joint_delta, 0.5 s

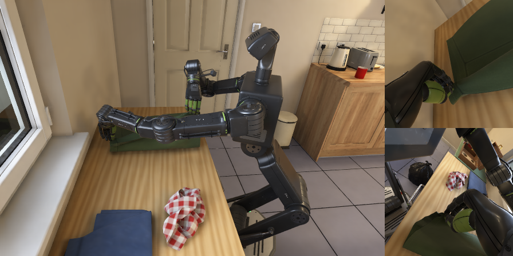R joints 64 22 -45 119 98 -97 -19, 307 -12 1029, 0 0 -100, -35 94 0, 0, tips 16 49 120, 19 59 125, 3 55 124, -12 53 122, -28 54 109. L joints 78 20 -73 35 99 -60 -46, 685 166 884, 0 0 -100, -61 79 -1, 0, tips 18 -50 121, 19 -62 126, 3 -54 124, -12 -51 122, -27 -54 109. Torso joints 395. Base. Camera 49 1050 1574, 21 -83 -51, -96 -28 5

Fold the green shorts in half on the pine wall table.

R497505504498503499493500t505527483i501478490m501491496r500499500l500500500 L502491499488500499497500t503473482i501526489m501508496r500500500l500500500 B535442500
